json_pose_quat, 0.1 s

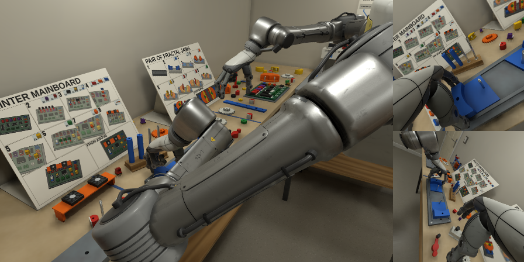R 507 -242 182, 0 0 -100, 65 76 0, 91, tips 10 -2 134, 25 104 135, 7 105 135, -11 44 71. L 542 120 46, -1 -4 -100, -100 -1 1, 80, tips 11 -2 134, 26 -98 135, 7 -98 135, -11 -47 60. Base. Camera 99 677 533, 47 -76 -45, -85 -53 0
{"right": {"position": [0.507, -0.242, 0.182], "rotation": [0.001, 0.347, 0.938, -0.001], "gripper": 0.091, "thumb": [0.010, -0.002, 0.134], "index": [0.025, 0.104, 0.135], "middle": [0.007, 0.105, 0.135], "ring": [-0.011, 0.044, 0.071]}, "left": {"position": [0.542, 0.120, 0.046], "rotation": [0.018, 0.711, -0.703, 0.009], "gripper": 0.080, "thumb": [0.011, -0.002, 0.134], "index": [0.026, -0.098, 0.135], "middle": [0.007, -0.098, 0.135], "ring": [-0.011, -0.047, 0.060]}, "base": [0.000, 0.000, 0.000]}

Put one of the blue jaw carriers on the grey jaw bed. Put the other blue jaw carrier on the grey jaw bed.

{"right": {"position": [0.502, -0.267, 0.183], "rotation": [0.000, 0.301, 0.954, -0.001], "thumb": [0.009, -0.003, 0.134]}, "left": {"position": [0.543, 0.120, 0.052], "gripper": 0.095, "thumb": [0.010, 0.006, 0.134], "index": [0.026, -0.107, 0.135], "middle": [0.007, -0.107, 0.135], "ring": [-0.011, -0.046, 0.065]}}
